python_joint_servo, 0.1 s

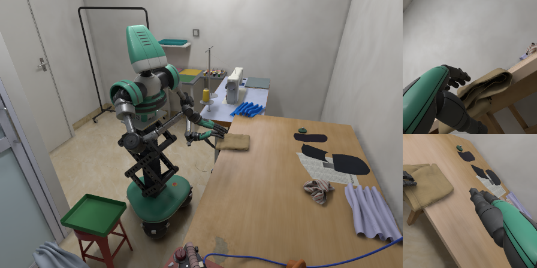R joints 49 35 -37 112 51 -78 9, 517 -75 986, 8 6 -100, 77 64 9, 30, tips 55 104 74, 27 143 97, 5 153 102, -18 145 98, -40 123 85. L joints 16 36 -66 99 -76 -78 112, 474 158 800, 84 21 -50, -49 -13 -86, 90, tips 15 6 124, 21 -99 125, 4 -99 126, -12 -100 121, -27 -97 106. Torso joints 268. Base. Camera 1074 -1183 1731, -41 76 -51, 88 47 -1
right.servo_j([0.847, 0.605, -0.642, 1.949, 0.894, -1.360, 0.162])
right.gripper.move(0.030)
right.move_thumb(0.055, 0.104, 0.074)
right.move_index(0.027, 0.143, 0.097)
right.move_middle(0.005, 0.153, 0.102)
right.move_ring(-0.018, 0.145, 0.098)
right.move_little(-0.040, 0.123, 0.085)
left.servo_j([0.288, 0.633, -1.160, 1.719, -1.334, -1.362, 1.958])
left.gripper.move(0.090)
left.move_thumb(0.015, 0.006, 0.124)
left.move_index(0.021, -0.099, 0.125)
left.move_middle(0.004, -0.099, 0.126)
left.move_ring(-0.012, -0.100, 0.121)
left.move_little(-0.027, -0.097, 0.106)
torso.move(0.268)
base.move(0.000, 0.000, 0.000)

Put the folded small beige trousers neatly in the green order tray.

right.servo_j([0.844, 0.605, -0.643, 1.947, 0.893, -1.357, 0.161])
right.gripper.move(0.029)
right.move_middle(0.004, 0.153, 0.103)
left.servo_j([0.331, 0.626, -1.161, 1.672, -1.301, -1.333, 1.976])
left.gripper.move(0.089)
left.move_thumb(0.015, 0.005, 0.124)
left.move_ring(-0.012, -0.099, 0.121)
left.move_little(-0.028, -0.099, 0.105)
torso.move(0.269)
